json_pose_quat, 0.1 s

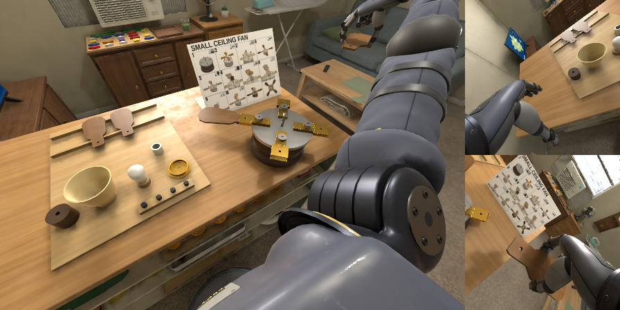R 368 -816 309, 2 -18 -98, 99 14 0, 68, tips 15 5 125, 23 87 126, 7 89 125, -10 43 56, -22 42 50. L 380 331 249, 0 0 -100, -100 0 0, 96, tips 15 12 123, 21 -106 124, 4 -106 125, -13 -107 122, -28 -104 102. Base. Head -40 50. Camera 109 -49 531, 49 -41 -77, -64 -77 0
{"right": {"position": [0.368, -0.816, 0.309], "rotation": [0.069, 0.653, 0.751, -0.062], "gripper": 0.068, "thumb": [0.015, 0.005, 0.125], "index": [0.023, 0.087, 0.126], "middle": [0.007, 0.089, 0.125], "ring": [-0.010, 0.043, 0.056], "little": [-0.022, 0.042, 0.050]}, "left": {"position": [0.380, 0.331, 0.249], "rotation": [0.000, 0.707, -0.707, 0.000], "gripper": 0.096, "thumb": [0.015, 0.012, 0.123], "index": [0.021, -0.106, 0.124], "middle": [0.004, -0.106, 0.125], "ring": [-0.013, -0.107, 0.122], "little": [-0.028, -0.104, 0.102]}, "base": [0.000, 0.000, 0.000], "head": [-0.695, 0.880]}

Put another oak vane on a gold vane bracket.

{"right": {"position": [0.388, -0.801, 0.300], "rotation": [0.075, 0.627, 0.773, -0.059], "gripper": 0.054, "thumb": [0.016, 0.037, 0.121], "index": [0.022, 0.071, 0.125], "middle": [0.007, 0.073, 0.123], "little": [-0.021, 0.041, 0.051]}, "left": {"position": [0.379, 0.331, 0.249]}, "head": [-0.694, 0.880]}
